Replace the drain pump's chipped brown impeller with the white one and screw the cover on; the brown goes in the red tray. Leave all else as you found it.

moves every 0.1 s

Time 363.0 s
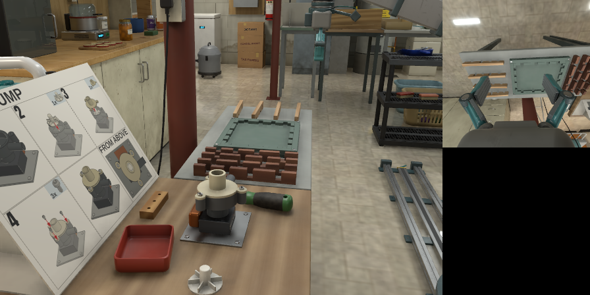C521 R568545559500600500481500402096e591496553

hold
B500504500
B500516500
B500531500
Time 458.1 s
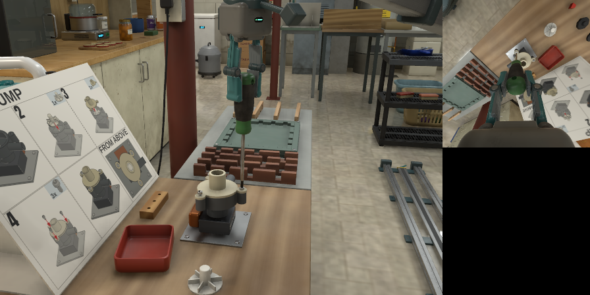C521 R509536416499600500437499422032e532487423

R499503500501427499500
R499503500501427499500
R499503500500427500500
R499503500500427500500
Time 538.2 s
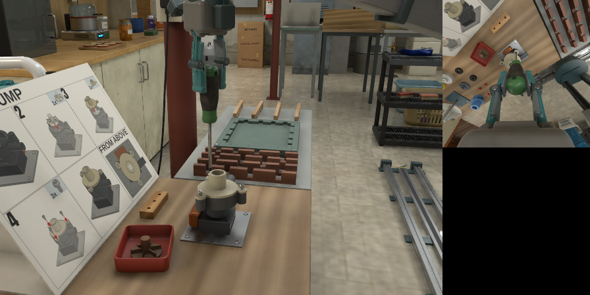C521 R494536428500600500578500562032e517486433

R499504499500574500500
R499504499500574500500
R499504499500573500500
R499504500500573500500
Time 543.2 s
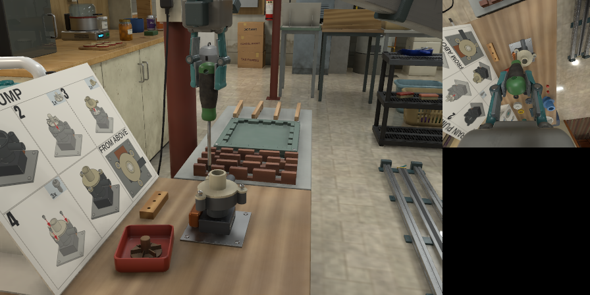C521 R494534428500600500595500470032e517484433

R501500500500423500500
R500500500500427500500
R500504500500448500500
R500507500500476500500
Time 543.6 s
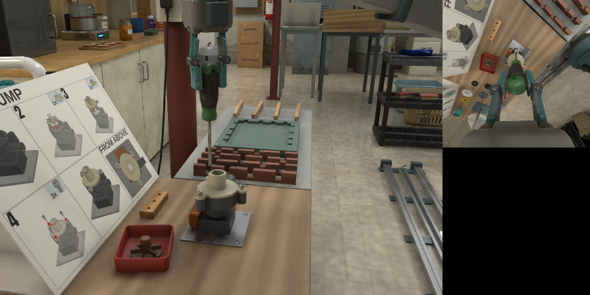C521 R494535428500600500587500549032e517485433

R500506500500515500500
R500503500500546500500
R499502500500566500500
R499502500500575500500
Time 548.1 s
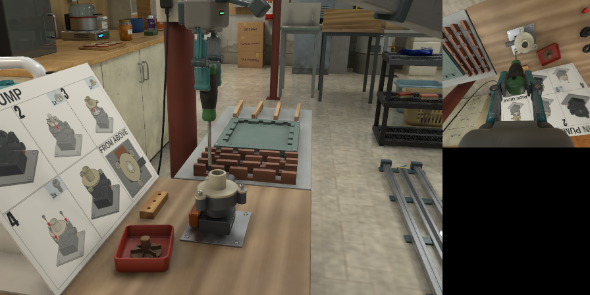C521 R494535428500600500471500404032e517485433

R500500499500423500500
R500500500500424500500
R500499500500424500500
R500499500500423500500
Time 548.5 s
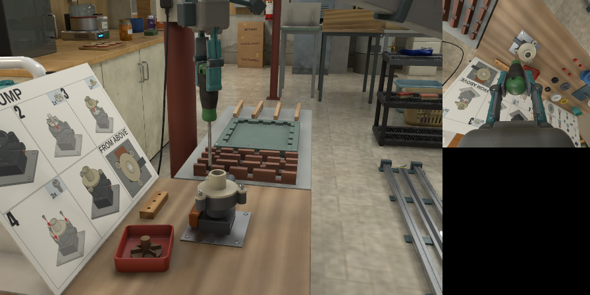C521 R494535428500600500556500417032e517485433

R501499500500423501500
R501500499500423501500
R501500500500423501500
R501500500500423500500
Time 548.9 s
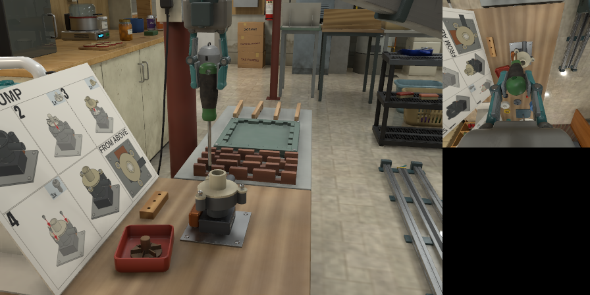C521 R494535428500600500600500491032e517485433

R500501500500427500500
R500503500500448500500
R500506500500476500500
R500506500500515500500
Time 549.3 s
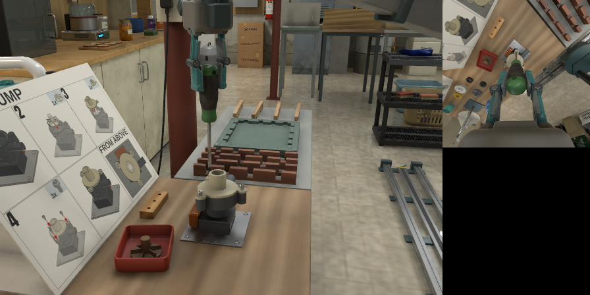C521 R494535428500600500584500554032e517485433

R500504500500546500500
R499503500500567500500
R499502500500575500500
R499502500500577500500
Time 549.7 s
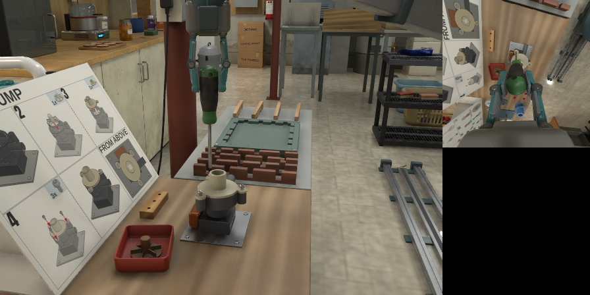C521 R494536428500600500600500495032e517486433

R499502500500577500500
R499502500500578500500
R499502500500578500500
R499502500500578500500
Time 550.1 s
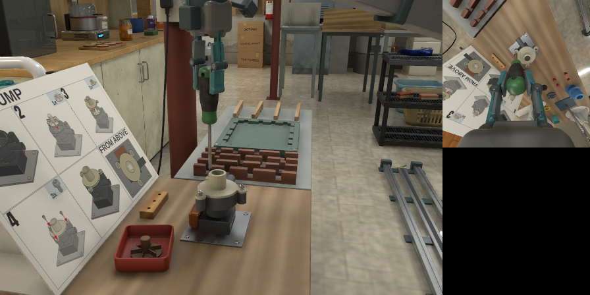C521 R494536428500600500559500419032e517486433

R499502500500578500500
R500502501500578500500
R500502501500578501500
R500502501500578501500
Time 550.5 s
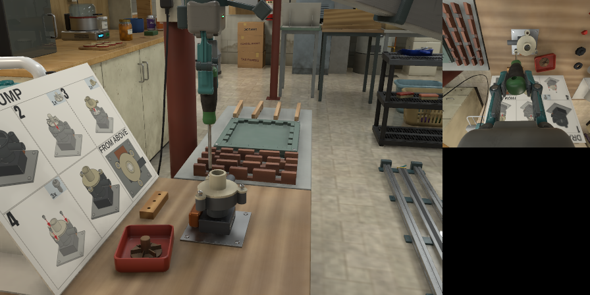C521 R494536428500600500474500403032e517486433

R500502500500578500500
R499502500500578500500
R500502500500578500500
R500502500500577501500
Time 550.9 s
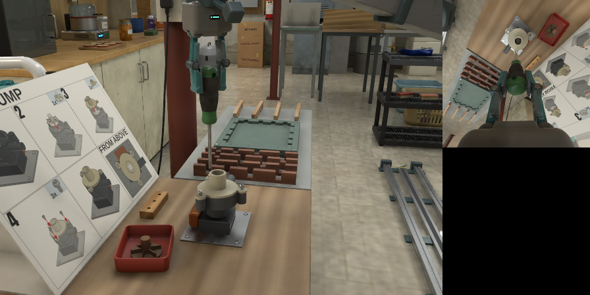C521 R494536428501600500408501460032e517486433

R500502500500577501500
R500502500500578501500
R500502500500578500500
R500502500500578500500
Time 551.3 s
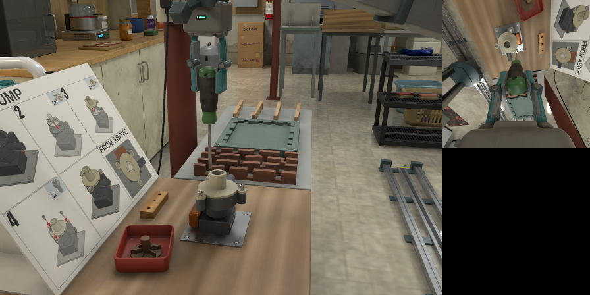C521 R494536428500600500411500546032e517486433

R500502500500574500500
R500502500500553501500
R500502500500529501500
hold
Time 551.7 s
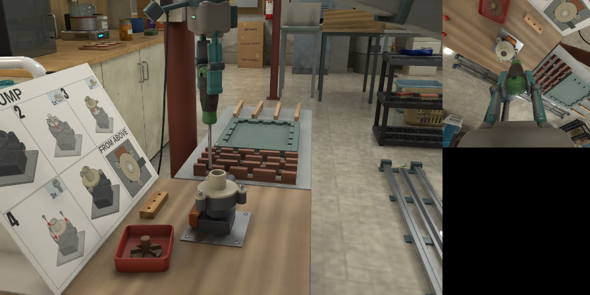C521 R494536428500600500458500591032e517486433

hold
hold
hold
R500498500
R500495500500497500500
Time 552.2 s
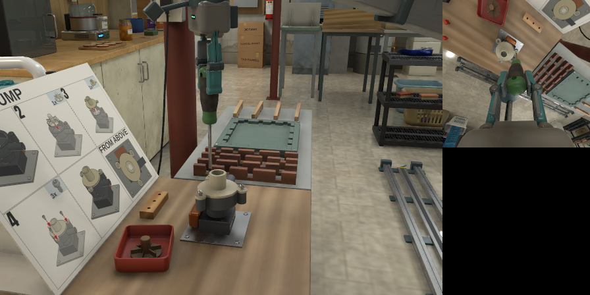C521 R494536428500600500460500592032e517486433

R500495500500476500500
R500496500500452500500
R499499500500433500500
R499500500500426500500
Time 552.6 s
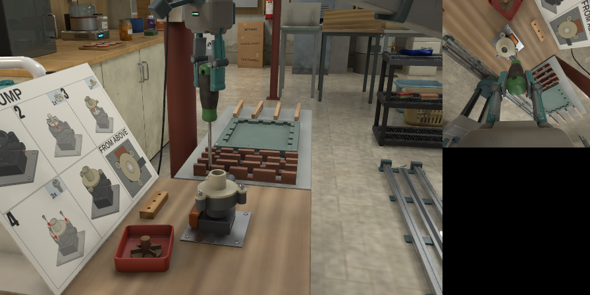C521 R494535428500600500426500567032e517485433

R499499500500424500500
R500499500500423500500
R499499500500423500500
R499500500500423500500
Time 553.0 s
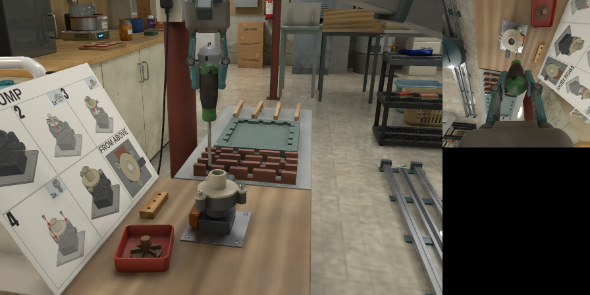C521 R494535428500600500401500485032e517485433

R499500500500423500500
R500500499500423500500
R500500499500423500500
R500500499500423500500
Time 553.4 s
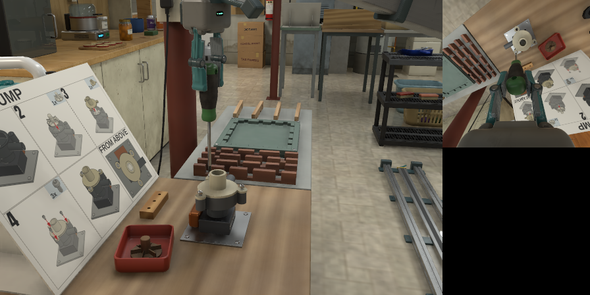C521 R493535428500600500450500413032e517485433

R500500499500423500500
R500500499500423500500
R501500499500423500500
R501500500500423500500
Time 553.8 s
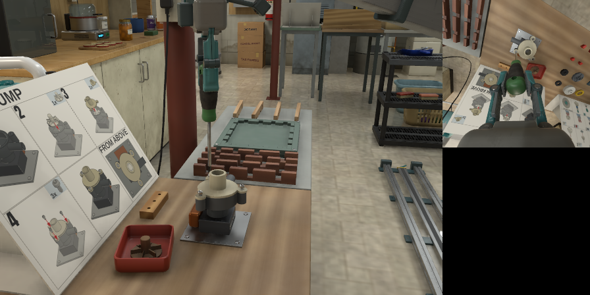C521 R493535428500600500536500407032e517485433

R501500500500424500500
R500499500500424500500
R500499500500423500500
R501499500500423500500
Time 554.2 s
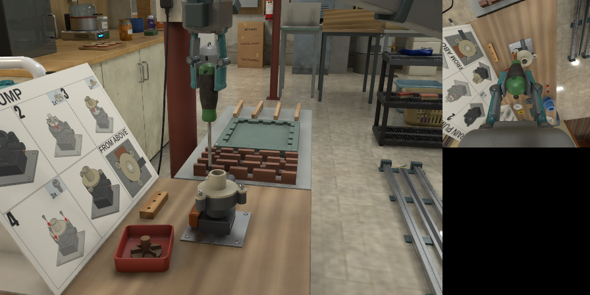C521 R494535428500600500595500469032e517485433

R501500500500423500500
R501501500500427500500
R500504500500448500500
R500506500500476500500
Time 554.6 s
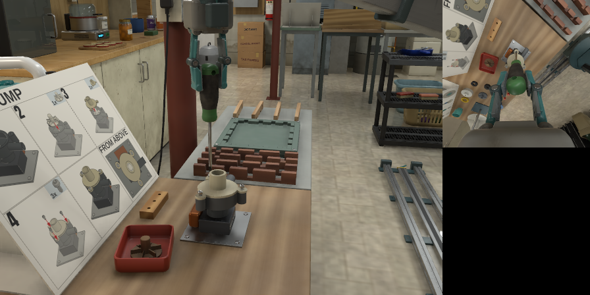C521 R494535428500600500587500549032e517485433

R500506500500515500500
R500503500500546500500
R500503500500566500500
R499502500500574500500
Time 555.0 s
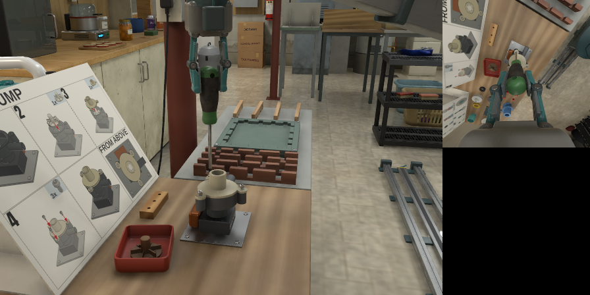C521 R494536428500600500599500517032e517486433

R499502500500577500500
R499502500500578500500
R499502500500578500500
R499502500500578500500
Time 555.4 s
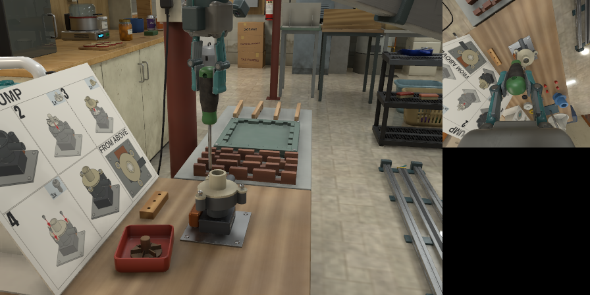C521 R494536428500600500575500434032e517486433

R499502500500578500500
R499502501500578500500
R500502501500578500500
R500502501500577501500
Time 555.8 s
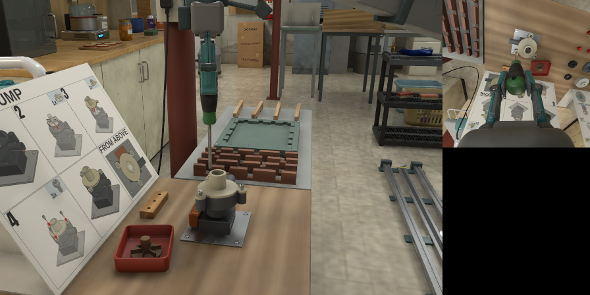C521 R493536428500600500496500400032e517486433

R500502501500577501500
R500502500500578500500
R499502500500578500500
R500502500500578500500
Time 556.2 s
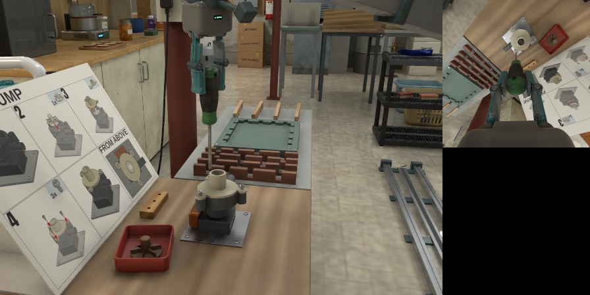C521 R494536428500600500420500440032e517486433

R500502500500578501500
R500502500500578501500
R500502500500578500500
R500502500500577500500
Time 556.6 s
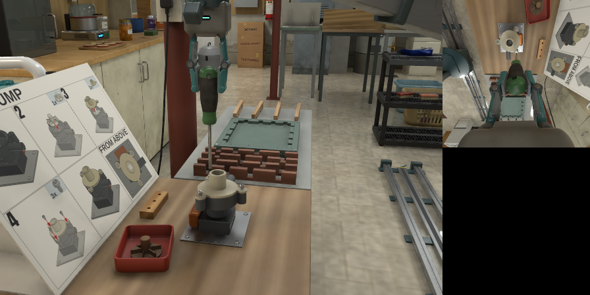C521 R494536428500600500403500525032e517486433

R500502500500577501500
R501502500500573501500
R500502500500553500500
R500502500500529500500
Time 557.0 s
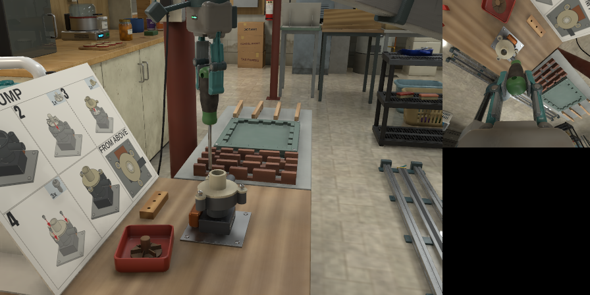C521 R494536428500600500452500588032e517486433

R500502500500511500500
R500502500
hold
hold
R500499500
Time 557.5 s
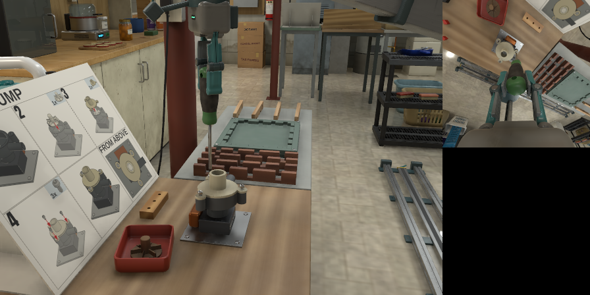C521 R494536428500600500461500592032e517486433

R500495500500496500500
R499495500500476500500
R499495500500452500500
R499498500500433500500
